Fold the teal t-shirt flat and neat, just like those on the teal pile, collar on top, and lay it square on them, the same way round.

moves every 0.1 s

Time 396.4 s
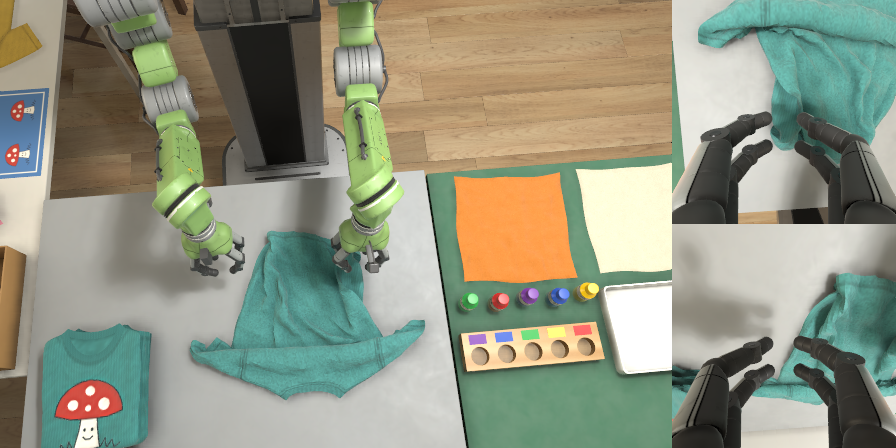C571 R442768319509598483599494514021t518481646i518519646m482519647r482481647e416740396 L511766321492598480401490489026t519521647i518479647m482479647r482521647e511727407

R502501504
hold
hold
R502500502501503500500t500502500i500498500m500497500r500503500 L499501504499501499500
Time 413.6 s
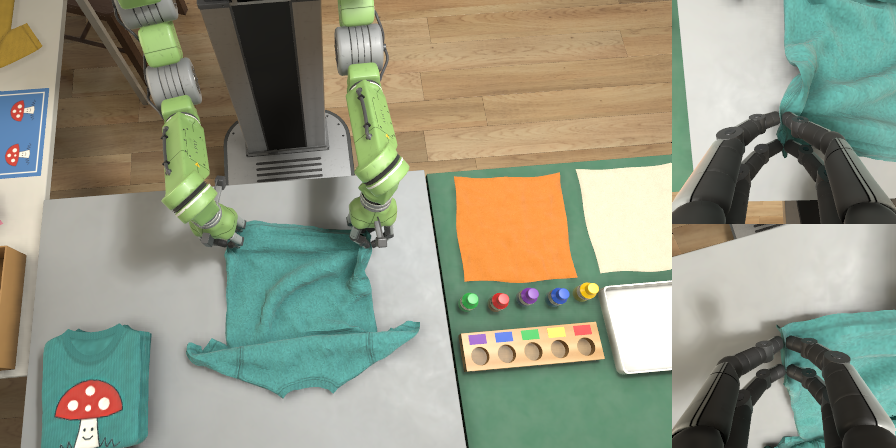C571 R441780337507600502599493486000t519493647i518509648m482510646r482494646e417740407 L518774335496598482401493488000t519504648i518489648m482492648r482508648e512730421

R499499485 L499499484 B484502500
R499500483 L500499483 B483502500
R499500483 L500499483 B483502500
R499499484 L500499484 B483502500
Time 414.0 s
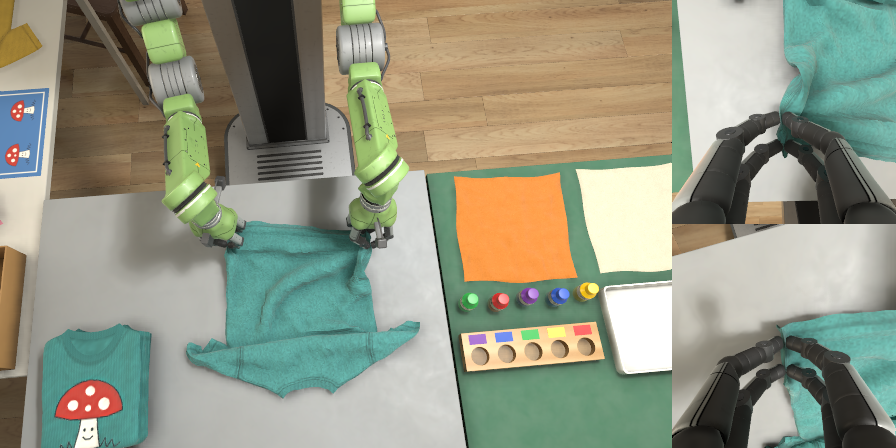C571 R441780337507600502599493486000t519493647i518509648m482510646r482494646e418739407 L518774335495598482401493488000t519504648i518489648m482492648r482508648e513729421

R499499485 L500499485 B483502500
R499499485 L500499485 B483502500
R500499485 L500499485 B484502500
R499499485 L500499485 B484502500
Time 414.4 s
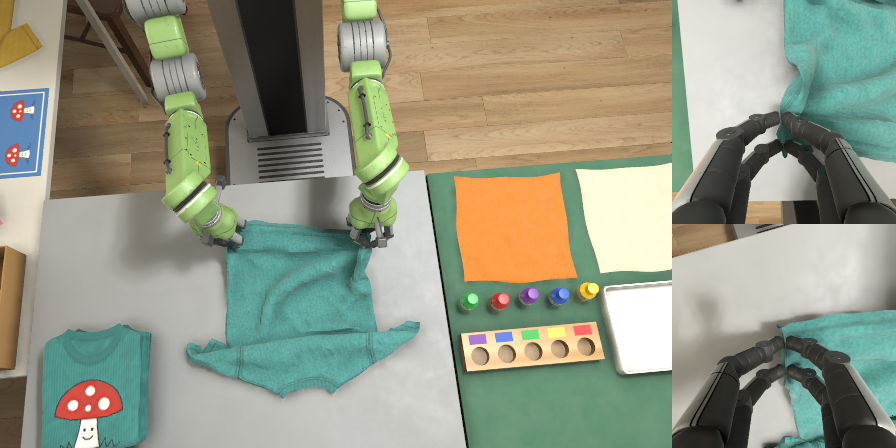C571 R441780337507600502599493486000t519493647i518509648m482510646r482494646e419738408 L518774335496598482401493488000t519504648i518489648m482492648r482508648e513728422

R499499485 L500499486 B485501500
R499499486 L500499486 B486501500
R499499488 L499499487 B486502500
R499500489 L499499488 B487502500
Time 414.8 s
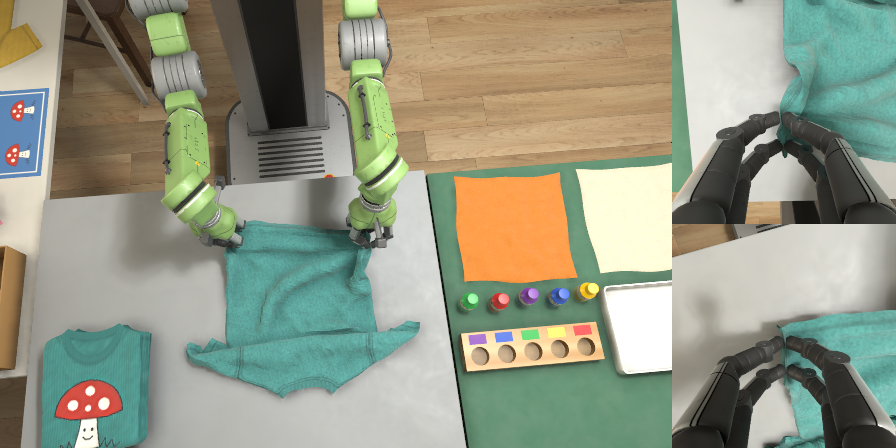C571 R441780337507600502599493486000t519493647i518509648m482510646r482494646e420736409 L517774335495598482401493488000t519504648i518489648m482492648r482508648e514727422

R500499489 L500499490 B488501500
R500499490 L501499491 B490501500
R499499491 L500499491 B491501499
R499500493 L500499492 B492501499
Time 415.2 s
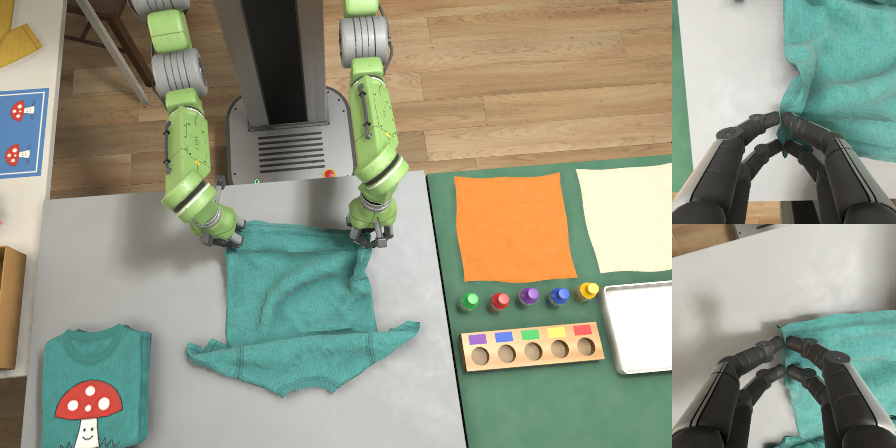C571 R441780337507600502599493486000t519493647i518509648m482510646r482494646e421735409 L517774335495598482401493489000t519504648i518489648m482492648r482508648e514725422

R499499494 L499500494 B493501500
R499499496 L500499496 B494501501
R500499498 L500498498 B496501500
R500499499 L500499499 B497500500
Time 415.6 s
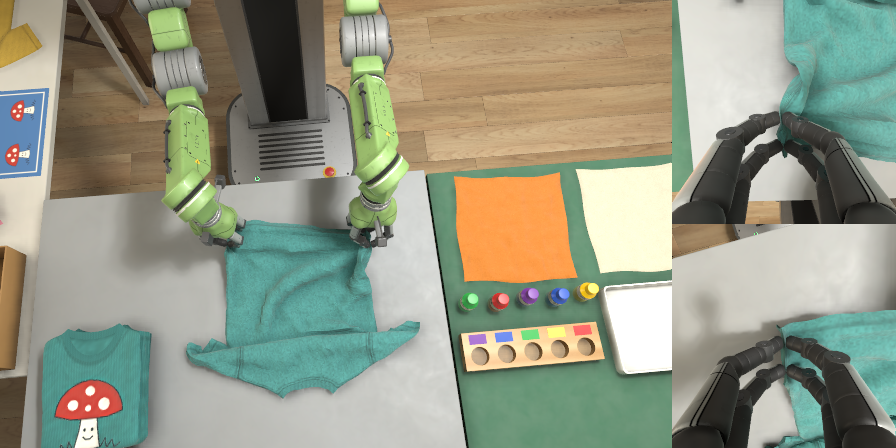C571 R441780337507600502599493486000t519493647i518509648m482510646r482494646e421734410 L517774335495598482401493489000t519504648i518489648m482492648r482508648e514725423

hold
R499500500 L500500500
hold
hold
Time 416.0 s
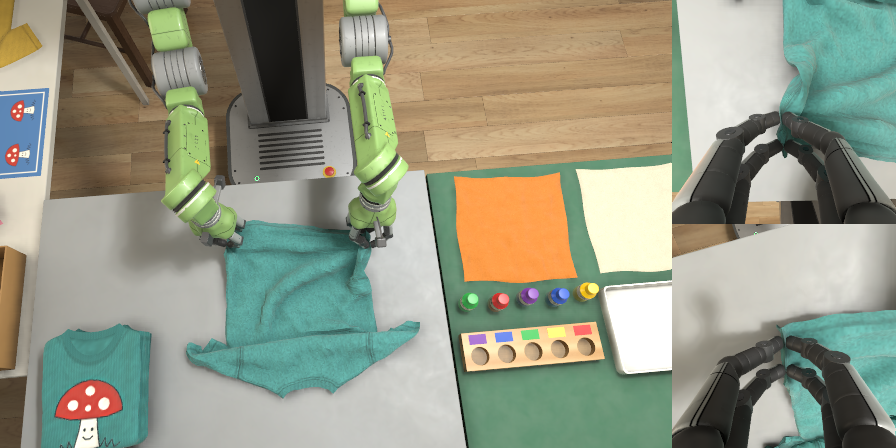C571 R441780337507600502599493486000t519493647i518509648m482510646r482494646e421734410 L517774335496598482401493488000t519504648i518489648m482492648r482508648e514725423

hold
hold
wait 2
R500494497498498500500 L500497499
R501488492497495500500 L500494498501500500500
